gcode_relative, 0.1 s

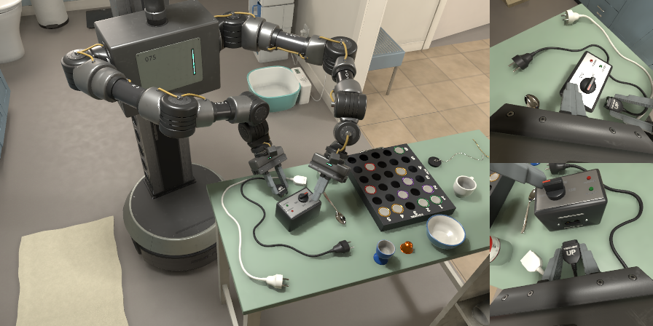R 561 165 35, 66 11 -74, 17 -99 1, 33. L 677 215 88, 29 -59 -75, -90 -43 -1, 0. Camera 1256 -371 1079, -59 34 -73, 49 87 2

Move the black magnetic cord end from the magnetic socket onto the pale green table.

T1 G91 G1 X-1.7 Y0.9 Z-4.3 A0.2 B0.0 C1.1 S23.9
